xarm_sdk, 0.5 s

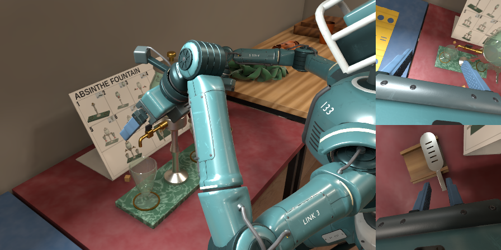R 515 -314 73, 1 45 -89, 100 -7 -3, 32. L 462 314 359, 64 -16 -75, -22 -98 2, 102. Base. Camera 144 844 709, 34 -79 -51, -92 -38 -1
right.set_servo_cartesian([514.6, -314.4, 73.2, -178.2, -26.7, 85.1])
right.set_gripper_position(245)
left.set_servo_cartesian([462.3, 314.4, 359.2, 178.9, -41.4, -11.9])
left.set_gripper_position(784)
base.move(0.0, 0.0, 0.0)

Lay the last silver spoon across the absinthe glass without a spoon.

right.set_servo_cartesian([518.9, -330.3, 63.8, -179.5, -27.8, 93.0])
left.set_servo_cartesian([462.5, 314.6, 359.3, 178.9, -41.3, -11.9])
base.move(-0.2, 0.1, 0.0)
